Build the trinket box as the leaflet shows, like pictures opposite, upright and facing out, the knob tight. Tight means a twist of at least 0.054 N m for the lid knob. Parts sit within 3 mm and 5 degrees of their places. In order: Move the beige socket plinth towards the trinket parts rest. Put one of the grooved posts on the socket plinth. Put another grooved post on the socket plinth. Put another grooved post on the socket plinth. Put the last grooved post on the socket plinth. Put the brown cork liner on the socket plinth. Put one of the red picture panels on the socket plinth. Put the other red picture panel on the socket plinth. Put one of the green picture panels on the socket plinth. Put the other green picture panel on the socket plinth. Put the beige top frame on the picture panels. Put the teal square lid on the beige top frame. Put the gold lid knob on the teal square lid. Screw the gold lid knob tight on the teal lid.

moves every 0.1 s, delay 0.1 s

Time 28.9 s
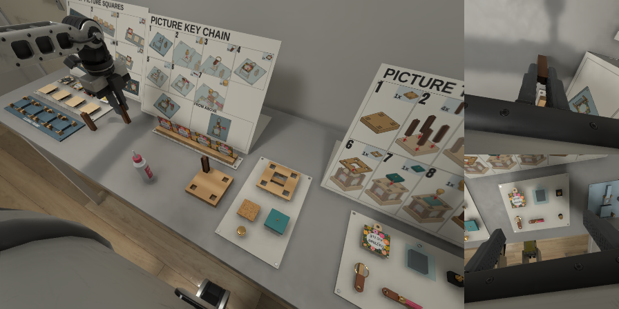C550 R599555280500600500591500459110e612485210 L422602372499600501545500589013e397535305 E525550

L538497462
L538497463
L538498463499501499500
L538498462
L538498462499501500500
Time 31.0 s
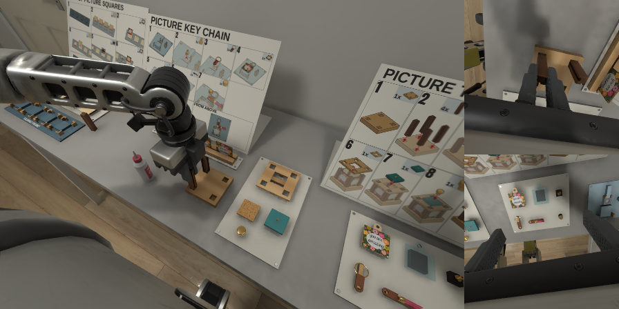C550 R599555280500600500591500459110e612485210 L477603317500600500549500587013e406538313 E525550

L500504500
L500505500
L500506500
L500506500
L500505500
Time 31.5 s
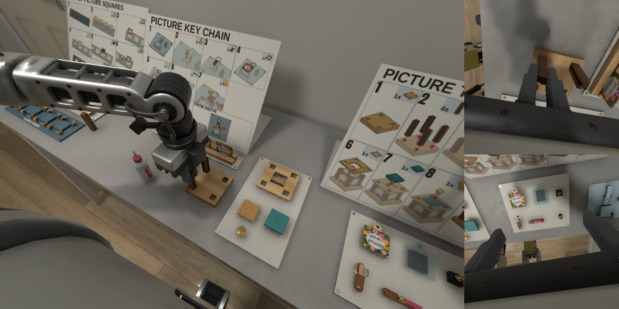C550 R599555280500600500591500459110e613485210 L477605318499600500549501587013e406538314 E525550

L500505500
L500504500
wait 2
R501500500500501500500
R506498499501504500500
R514496496502509500500
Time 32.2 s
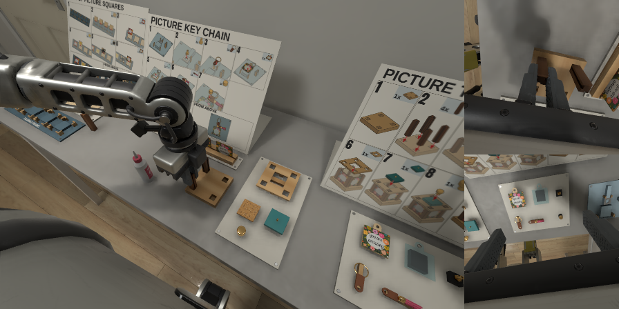C550 R599555280500600500591500458110e613485210 L477607318499600500549500587013e407539314 E525550

R523494492503515501500
R532492489504521502500
R538493484504526503500
R541496480505530505500
R541501476505532507500
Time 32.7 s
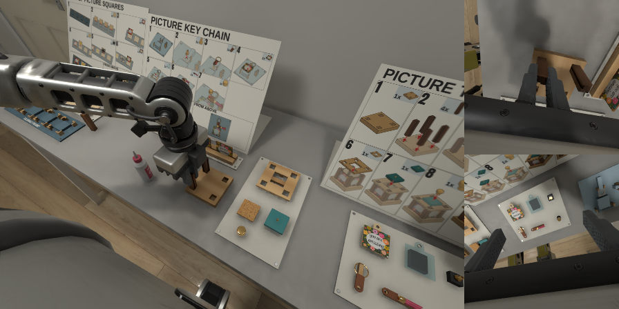C550 R615551273497600508568507427110e616493195 L477607318499600500549500587013e407539314 E525550

R539507474504534509500
R535514475502534512500
R529521478501533514500
R521528483500530515500e507541485
R513532489498527516500e508544493
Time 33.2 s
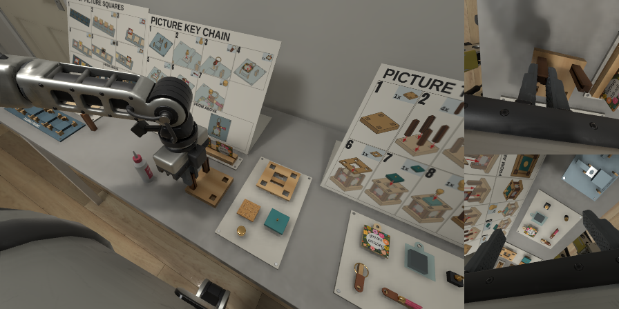C550 R633557262486597518516520403110e620509183 L477607318499600500549500587013e407539314 E525550

R506533496496523517500e508544500
R500532502495519516500e508540506
R496529507494516513500e506536509
R493525509494512511500e505530512
R492520511495508509500e504523513
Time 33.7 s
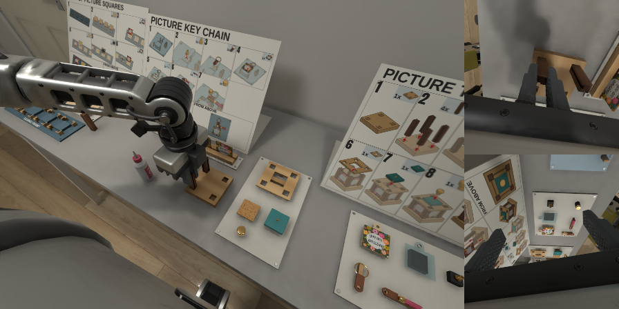C550 R636574260466591522470511405110e624532184 L477607318499600500549500587013e407539314 E525550

R493515510496506507500e503516512
R494509508497504505500e502511509
R496505504498502502500
hold
hold
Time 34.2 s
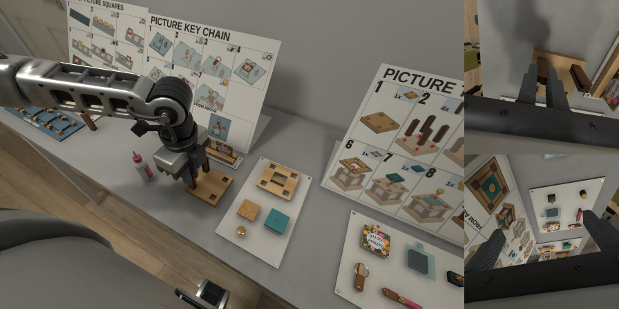C550 R632581265457588519459500409110e625540189 L477607318499600500549500587013e407539314 E525550

R501500500500500500460 L500502500500500500527
R500500500500500500460
R500500500500500500460
R500500500500500500470
hold
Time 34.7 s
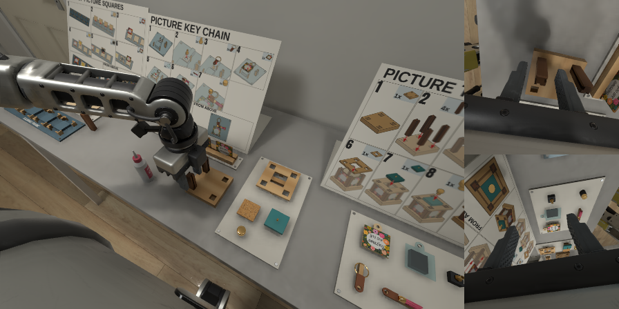C550 R632581265457588519459500409056e625540189 L477607318499600500549500587040e407539314 E525550

hold
hold
R504498501500503500500
R510495502500508500500
R521496503500515500500 L500494500
R534499505500523500500 L500486500
